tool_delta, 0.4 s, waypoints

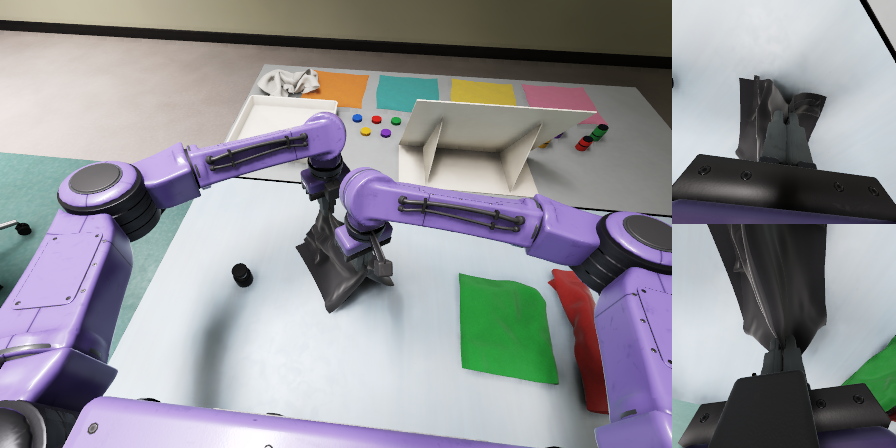R 50 553 299, 0 100 0, 89 0 46, 6. L -21 552 442, 0 100 0, 89 0 46, 5. Base. Head 6 54. Camera 683, 0 81 58, 100 0 0

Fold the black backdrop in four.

R496550461500499475496 L491514462500500474501 B500500500
